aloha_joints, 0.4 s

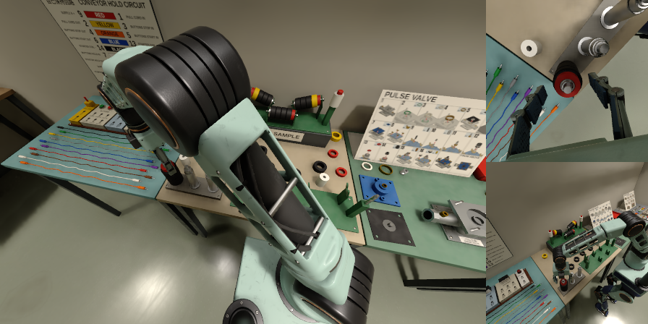R joints -69 38 -8 79 6 63 96, 288 514 155, 0 -1 -100, -59 -81 0, 84. Torso joints 380. Base. Camera -8 151 657, 58 13 -80, 21 -98 0
[-1.202, 0.672, -0.146, 1.381, 0.098, 1.100, 1.671, 0.61, 0.380, 0.000, 0.000, 0.000]

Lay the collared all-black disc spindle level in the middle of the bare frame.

[-1.350, 0.735, -0.223, 1.335, -0.040, 1.130, 1.827, 0.61, 0.380, 0.000, 0.000, 0.000]
